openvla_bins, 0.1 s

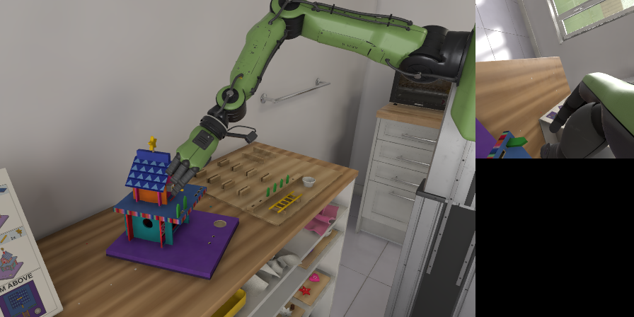R -130 63 765, -54 75 38, -23 30 -93, 8, tips 15 30 125, 15 63 126, 6 44 74, -10 40 66. Base. Camera 1439, 3 -92 -39

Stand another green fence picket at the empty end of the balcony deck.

128 128 128 128 128 128 23 128 128 128 128 128 128 128 128 128 128 128 128 128 128 128
